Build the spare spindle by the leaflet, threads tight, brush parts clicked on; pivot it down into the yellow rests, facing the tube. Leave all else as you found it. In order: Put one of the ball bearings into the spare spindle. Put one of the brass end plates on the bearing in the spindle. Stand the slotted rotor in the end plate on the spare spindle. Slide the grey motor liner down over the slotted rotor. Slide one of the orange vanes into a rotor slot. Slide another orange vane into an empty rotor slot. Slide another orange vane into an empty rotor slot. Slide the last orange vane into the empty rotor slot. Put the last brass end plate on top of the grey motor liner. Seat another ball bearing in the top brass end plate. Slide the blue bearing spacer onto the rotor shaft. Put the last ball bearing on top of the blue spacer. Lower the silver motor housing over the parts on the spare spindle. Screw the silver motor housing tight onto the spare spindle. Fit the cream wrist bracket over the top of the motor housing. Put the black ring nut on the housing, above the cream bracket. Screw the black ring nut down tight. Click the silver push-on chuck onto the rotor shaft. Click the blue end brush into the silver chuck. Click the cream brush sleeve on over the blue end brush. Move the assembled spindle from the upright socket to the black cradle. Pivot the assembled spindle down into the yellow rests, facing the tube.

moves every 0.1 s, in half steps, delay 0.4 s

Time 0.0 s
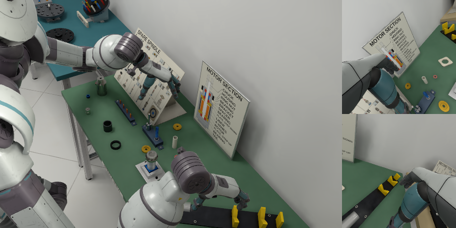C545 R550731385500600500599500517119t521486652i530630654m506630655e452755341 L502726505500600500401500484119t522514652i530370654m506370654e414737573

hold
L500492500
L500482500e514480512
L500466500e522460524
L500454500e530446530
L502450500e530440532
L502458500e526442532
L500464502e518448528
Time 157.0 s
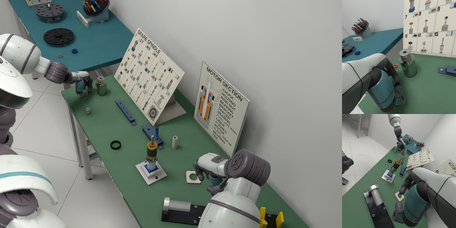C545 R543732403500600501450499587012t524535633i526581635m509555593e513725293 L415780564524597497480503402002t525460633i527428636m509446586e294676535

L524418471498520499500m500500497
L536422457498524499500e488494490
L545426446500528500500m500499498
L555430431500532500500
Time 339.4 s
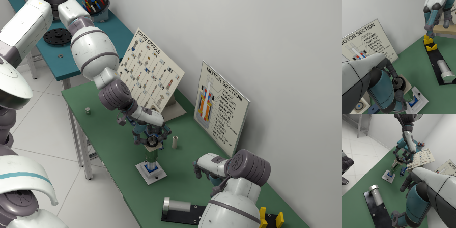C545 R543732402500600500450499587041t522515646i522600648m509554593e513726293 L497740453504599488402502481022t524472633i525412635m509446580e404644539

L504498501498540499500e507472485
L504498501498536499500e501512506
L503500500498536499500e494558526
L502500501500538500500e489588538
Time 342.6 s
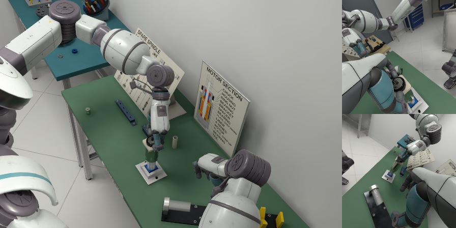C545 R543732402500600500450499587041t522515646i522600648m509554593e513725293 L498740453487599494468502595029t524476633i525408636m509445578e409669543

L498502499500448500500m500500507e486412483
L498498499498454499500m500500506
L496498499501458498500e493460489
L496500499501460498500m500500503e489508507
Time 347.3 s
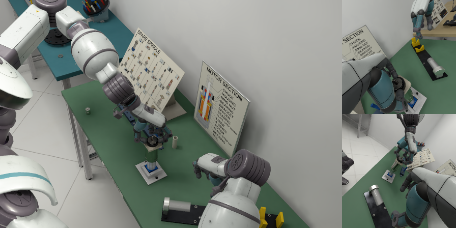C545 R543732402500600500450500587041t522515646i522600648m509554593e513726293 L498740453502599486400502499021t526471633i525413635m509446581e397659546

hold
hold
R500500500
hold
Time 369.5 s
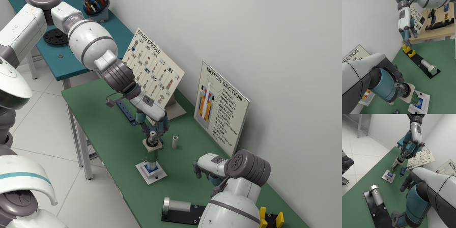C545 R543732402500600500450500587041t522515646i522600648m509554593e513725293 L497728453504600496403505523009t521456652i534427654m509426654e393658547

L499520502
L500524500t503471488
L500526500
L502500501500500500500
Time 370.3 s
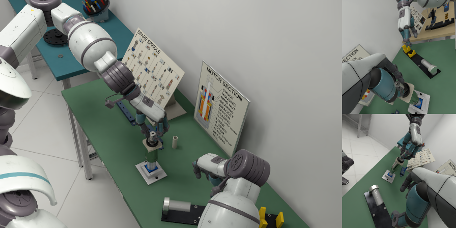C545 R543732402500600500450500587041t522515646i522600648m509554593e513725293 L497729453505600496403506522009t522456652i534427654m509426653e393659548

hold
L500504500500500503500
L500502500
L500498500
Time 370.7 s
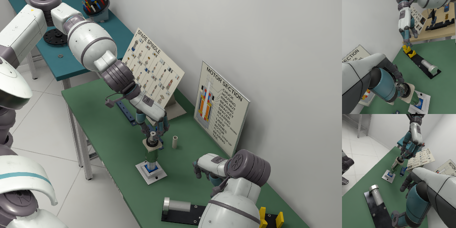C545 R543732402500600500450500587041t522515646i522600648m509554593e513725293 L497728453505600496403506522009t522456652i534427654m509426654e392659548

L500496500
L499494502
L500492500
L500492500
L500490500
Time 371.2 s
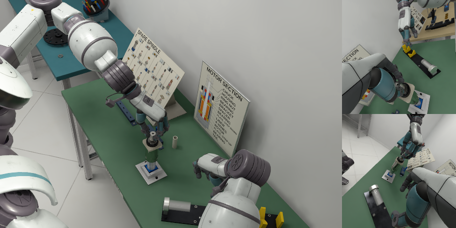C545 R543732402500600500450500587041t522515646i522600648m509554593e513725293 L497728453504600496403505522009t522456652i534427654m509426654e393658548

L500488500
L498498499
L498500499
hold
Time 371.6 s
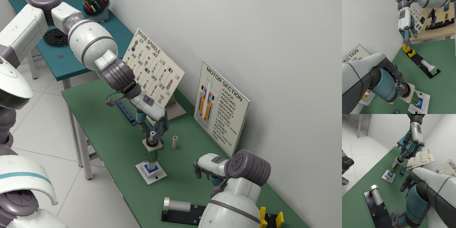C545 R543732402500600500450500587041t522515646i522600648m509554593e513725293 L497727453504600496403505522009t522456652i534427654m509426654e393658548

hold
hold
L500498500
Lt503476491i497514495m499513494
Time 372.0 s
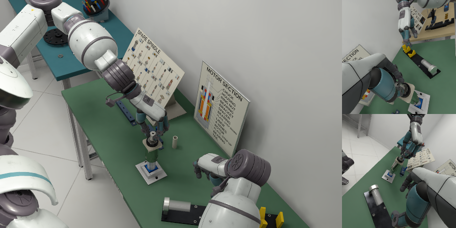C545 R543732402500600500450500587041t522515646i522600648m509554593e513725293 L497727453504600496403505522009t522455652i534427654m509426654e392659548

Lt501489496i499506498m500506497
Lt500501500i500499500m501500500
Lm500499500
Lm500499500
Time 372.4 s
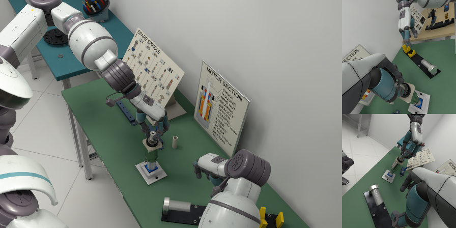C545 R543732402500600500450500587041t522515646i522600648m509554593e513725293 L497728453504600496403505522009t522455652i534427654m509426654e392659548

L500498500t500500499i500499500m500499500
Lt500501500i500498500m500498500
Lt500505500i500494500m500494500
Lt500509500i499492499m500491499
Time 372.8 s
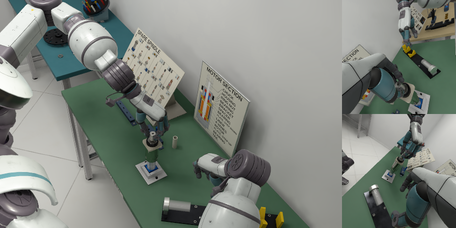C545 R543732402500600500450500587041t522515646i522600648m509554593e513725293 L497727453504600496403505522013t522458653i534425655m509424654e393658548

Lt500508501i499494500m500494500
Lm500499500
Lt500501501
Li500501500
hold
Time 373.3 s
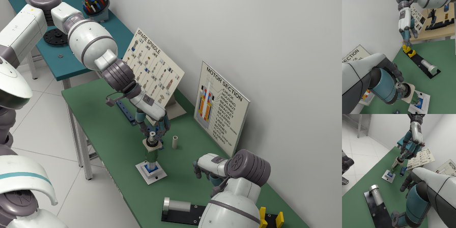C545 R543732402500600500450500587041t522515646i522600648m509554593e513725293 L497727453504600496403505522023t522462653i534420655m509418654e393658548

hold
L500498500
hold
L500498500
L500498500
L500490500
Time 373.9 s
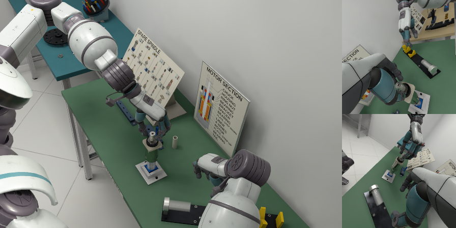C545 R543732402500600500450500587041t522515646i522600648m509554593e513725293 L497727453504600496403505522029t521467654i534417655m509417654e393658548

L500478500
L500464500
L500454500
L500456500e493474496
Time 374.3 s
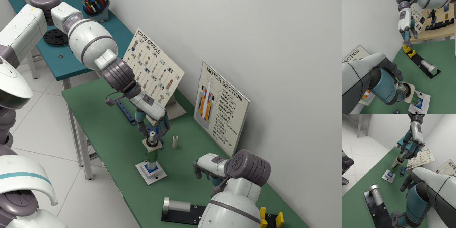C545 R543732402500600500450500587041t522515646i522600648m509554593e513725293 L497727453504600496403505522029t521467654i534417655m509417654e392658548

L500468500e495478496
L500480500
hold
hold
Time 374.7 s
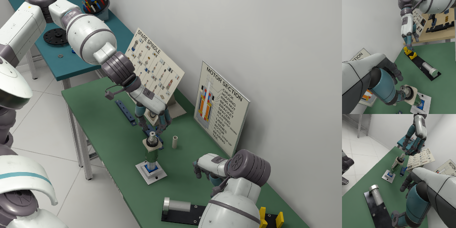C545 R543732402500600500450500587041t522515646i522600648m509554593e513725293 L497718453504600496403505522029t521467654i534417655m509417654e391654547

hold
hold
Lt500503500i500496501m500501499
Lt500514502i498483503m499514490
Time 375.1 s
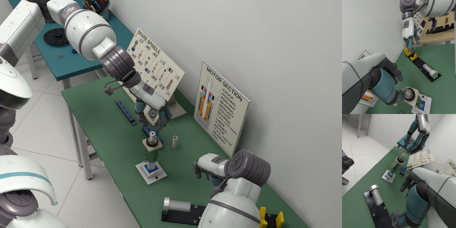C545 R543732402500600500450500587041t522515646i522600648m509554593e513725293 L497715453504600496403505522029t521467654i534417655m509417654e391652547

Lt500530502i495470502m498523470
Lt500539499i491463498m499526449
Lt501530497i493472496m499514453
Lt500520496i495483496m501504475
Li496493498m502500490
Li497497499m501500495
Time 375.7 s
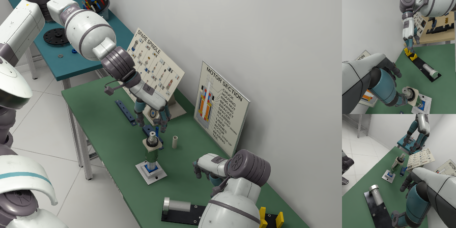C545 R543732402500600500450500587041t522515646i522600648m509554593e513725293 L497715453504600496403505522051t521487656i530394658m508437633e391652547

hold
Li499501500m500500498
R500490500 L500506513t500496501i499504501
R500478500 L496514530497500500500t500493502i499507502
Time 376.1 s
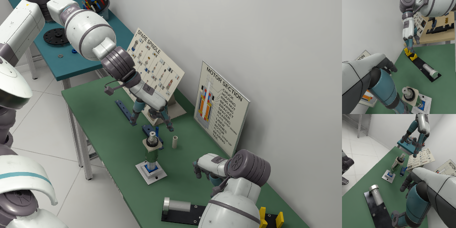C545 R543732402500600500450500587041t522515646i522600648m509554593e513725293 L497715453504600496403505522084t521513652i523371653m508446596e391652547

R500462500 L490526556493498502500t500490501i500509501
R500450503 L486540579489496504500t500489501i500510501e432538522
R500446503 L486554595486496504500t500489500i500510500e421544523
R500452503 L485564599485496506500t500490500i500510500e424554520
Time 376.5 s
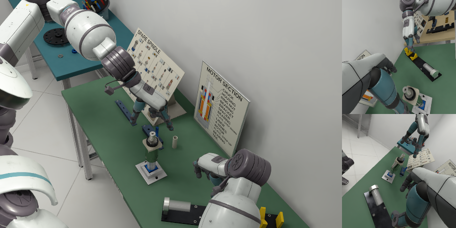C545 R543730402500600500450499587041t522515646i522600648m509554593e513725293 L497716455504600496403505522082t521512652i521373653m508446593e390652547

R502462501 L486570592484496507500t500491500i500511500e437552513
R502476501 L489572579485496506500t500490500i500511500e451544509
R503486500 L493570565488496505500t500491500i500511500
L494570552489496504500t500491500i500510500
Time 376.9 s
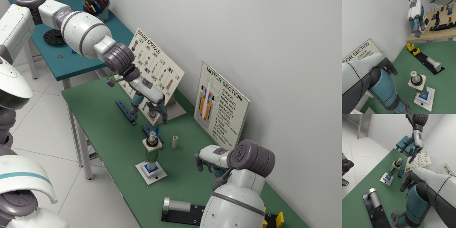C545 R543720402500600500450500587041t522515646i522600648m509554593e516722296 L494725472501599488402504520062t522498654i521386655m508446593e377660551

L495568537492498504500t500492500i501511500
L495566527495498503500t500491500i501511500
L499554514496498502500t500491500i501511500e503518500
L498542506t500490500i500506500
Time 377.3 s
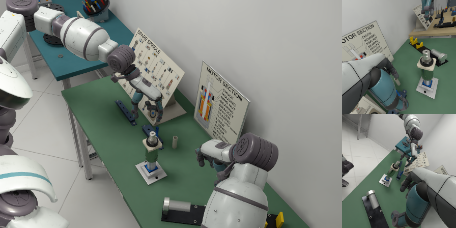C545 R543715403500600500450500587041t522515646i522600648m509554593e518720298 L492740487497597477401501517043t522487654i521400655m508446593e366670554

L499522502t500490500i501506500
Lt500499499
Lt501491497i502514497m500500498
Lt500498500i500501500m500499500
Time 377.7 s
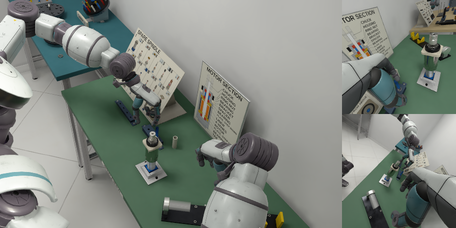C545 R543715403500600500450500587041t522515646i522600648m509554593e518720298 L491753492496596472401500516026t522477654i522413655m508446593e364677554

Lt500497500m500500501
L507502501t499499501m500500501
L514502501t499499500
L524504502
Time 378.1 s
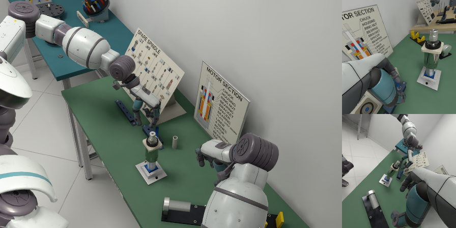C545 R543715403500600500450500587041t522515646i522600648m509554593e518719298 L491755492496596473401500516013t522468652i524423654m509446592e364678554

L533504504
L537504505
L534504502
L529508503e528496497
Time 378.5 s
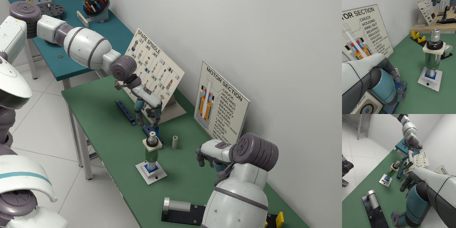C545 R543715403500600500450500587041t522515646i522600648m509554593e518719298 L493755492496596473401500516014t521467653i523418655m509446593e365678554

L522512502
L514516501
L507522501
L503532500
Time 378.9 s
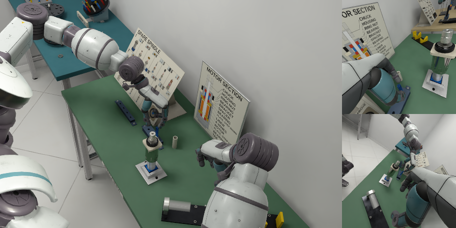C545 R543716403500600500450500587041t522515646i522600648m509554593e518719298 L500756493495596472401500516014t521467653i523418655m509446593e372679554

L500542500
L500544500
L500544500
L500538500e510510498
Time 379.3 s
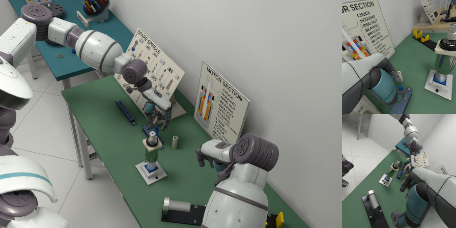C545 R543715403500600500450500587041t522515646i522600648m509554593e518720298 L503760493496596473401500516014t521467653i523418655m509446593e376680553

L499532502
L499522502501500498500
L498518499
L500508500
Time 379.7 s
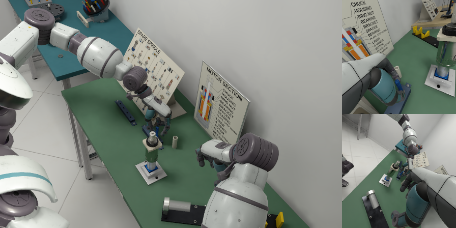C545 R543715403500600500450500587041t522515646i522600648m509554593e518720298 L503770493495596472401500516014t521467653i523418655m509446593e377684553

hold
hold
Li500501500
Lt500496500i500505500
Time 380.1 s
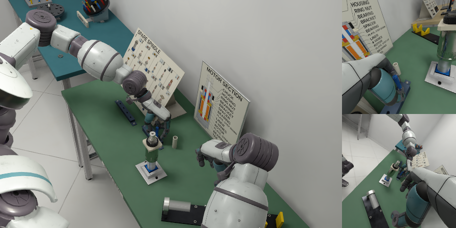C545 R543715403500600500450500587041t522515646i522600648m509554593e518720298 L503774493496596473401500516014t521467653i523418655m509446593e378686553

Lt500495500
Li500506500
Lt500496500i501506500
Lt500496500i501506500
Li501506500
Lt500496500i501506500
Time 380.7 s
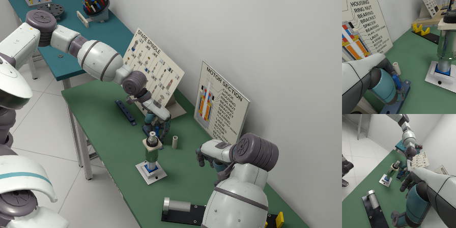C545 R543715403500600500450500587041t522515646i522600648m509554593e518720298 L503774493496596473401500516010t521464653i523421655m509446593e378686553

Lt500499500i500503499
Lt501486496i502515495m500500498
L500502500t503475490i505525488m500501496
Lt504469487i506531485
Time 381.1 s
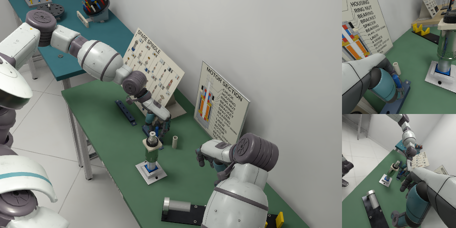C545 R543715403500600500450500587041t522515646i522600648m509554593e518720298 L503774493496596473401500516003t521460653i524427655m509446593e378686553

Lm500500496
Lt509473489i497528486m500500496
Lt514473490m500500496
Lt516471489m500500496
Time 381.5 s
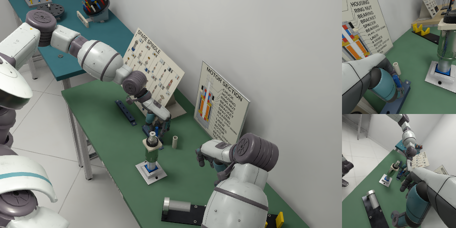C545 R543715403500600500450500587041t522515646i522600648m509554593e518720298 L503774493496596473401500516000t521457653i528430655m509446591e378686553

Li505528487m500500496
L502502504
L502490504t517470488m500500496
L502474504
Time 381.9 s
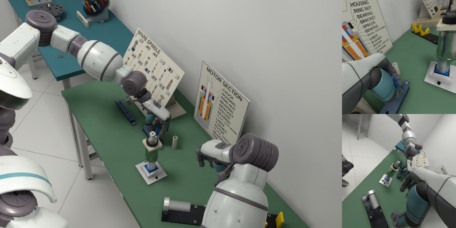C545 R543715402500600500450500587041t522515646i522600648m509554593e518720298 L503774493496596473401500516000t513456651i526433654m509446586e378686553

L502446501
L500420497i506529486m500498498e490462502
L497404487500502500500e487456503
L498398477e492456501
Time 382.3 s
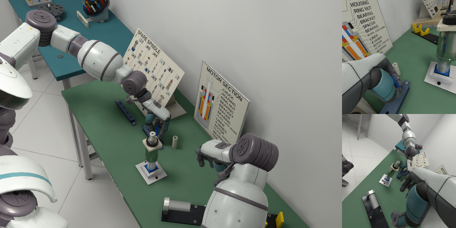C545 R543715402500600500450500587041t522515646i522600648m509554593e518720298 L503773493496596473401500516000t515456652i525432655m509446582e378686553

L497400466499504502500e498460499
L497400456e501456498
L495400444500504500500e512454495
L494400432502504501500e515456494
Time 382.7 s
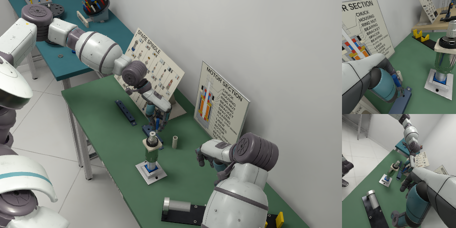C545 R543715403500600500450500587041t522515646i522600648m509554593e518720298 L503755491496596473401501516000t522458653i524431655m509444578e375677553

L493404421499504502500e523452491
L492410413499504502500e530452489
L491428414499504502500t503468487e534458487
L491444423500504500500e531462487
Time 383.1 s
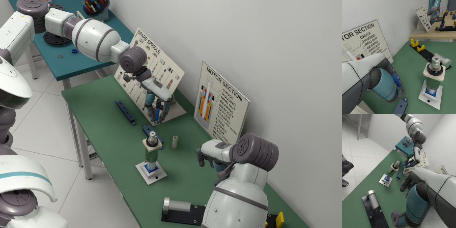C545 R543716403500600500450500587041t522515646i522600648m509554593e518720298 L502737483496596473402501518000t524458653i524431655m509444578e376670553

L492462434e527470489
L493480445e526482490
L495500465499502502500e521496494
L498512483t502469487e508500499
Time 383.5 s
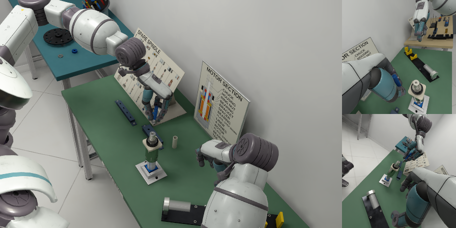C545 R543715402500600500450500587041t522515646i522600648m509554593e518720298 L499717463494596473402500521000t526458653i524431655m509444578e383658550

L499514494t502472489i505525489
L500506500t501478492i504519492m500500499
Lt500485496i502512496
hold
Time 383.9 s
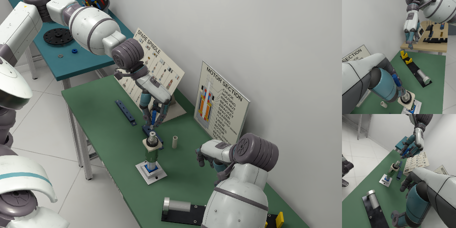C545 R543715402500600500450500587041t522515646i522600648m509554593e518720298 L498713454494596474402500522000t526458653i524431655m509444578e387655548

Li501514495
L500504500500500497500m500500501
L499508502501500496500
L499512502502500494500
